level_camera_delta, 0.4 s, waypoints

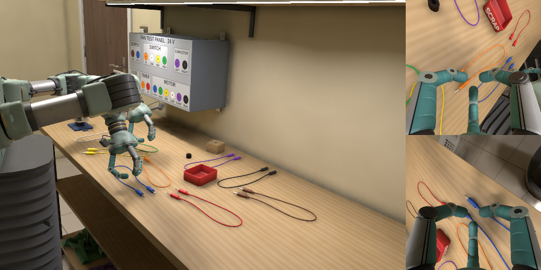R -199 482 1008, 38 80 -46, -51 60 62, 24, tips 0 -20 133, 17 10 132, -17 10 132. L -189 446 1256, 37 80 -48, 49 -60 -63, 24, tips 0 20 133, 17 -10 133, -17 -10 133. Base. Camera 533, 2 31 95, 100 -5 0

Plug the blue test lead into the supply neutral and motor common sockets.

R512538484500499500501t500500499i500500500m500500500 L500500500500500500501t500501499i500500500m500500500 B500500500
